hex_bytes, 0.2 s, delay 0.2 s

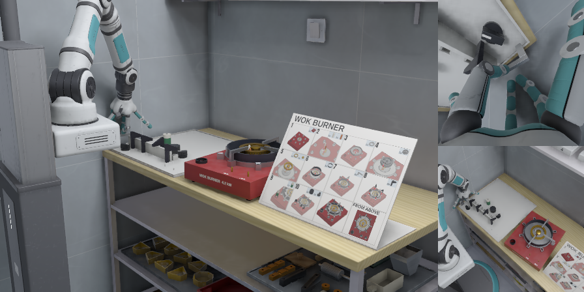R -411 541 2154, -17 95 27, -53 -32 79, 20, tips 0 -18 146, 112 -37 129, 10 14 146, -10 15 147, -113 -36 129. Base. Camera 626, 0 28 96, 100 1 0

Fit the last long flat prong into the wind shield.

7FD7F0848800800800DFC800800800800800800800800800800800800800800800800800800
